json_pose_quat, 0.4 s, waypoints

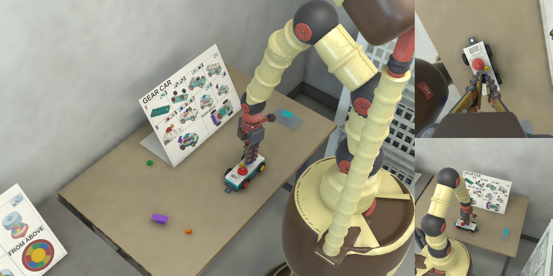R 409 -18 93, 0 0 -100, 94 -33 -1, 9. Base. Camera -193 903 1446, 43 -50 -75, -76 -64 -1
{"arm": {"position": [0.409, -0.018, 0.093], "rotation": [0.002, -0.816, -0.578, 0.001], "gripper": 0.009}, "base": [0.000, 0.000, 0.000]}

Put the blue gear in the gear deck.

{"arm": {"position": [0.409, -0.018, 0.084], "gripper": 0.000}}
